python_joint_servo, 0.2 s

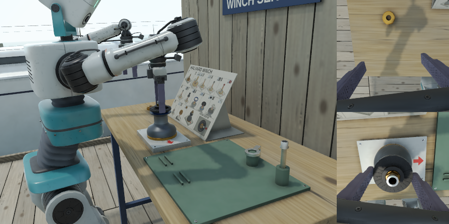R joints 109 29 -99 112 -74 84 -78, 384 -79 136, 0 1 -100, -36 -93 -1, 89. L joints 109 64 -89 93 -80 108 -149, 450 379 219, 0 0 -100, 0 -100 0, 128. Torso joints 365. Base. Camera -129 -1034 429, 48 83 -28, 86 -51 -5
right.servo_j([1.901, 0.502, -1.724, 1.949, -1.298, 1.469, -1.365])
right.gripper.move(0.089)
left.servo_j([1.906, 1.110, -1.545, 1.626, -1.397, 1.885, -2.595])
left.gripper.move(0.128)
torso.move(0.365)
base.move(0.000, 0.000, 0.000)

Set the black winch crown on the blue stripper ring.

right.servo_j([1.901, 0.502, -1.724, 1.949, -1.299, 1.468, -1.365])
right.gripper.move(0.101)
